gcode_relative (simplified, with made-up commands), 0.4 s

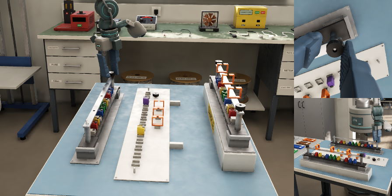R 452 386 106, 5 10 -99, 45 88 12, 33. Base. Camera 874 -800 504, -22 90 -38, 97 24 1

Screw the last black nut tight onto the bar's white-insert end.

G91 G1 X5.8 Y3.8 Z12.8 A-0.1 B0.0 C0.5 S33.4
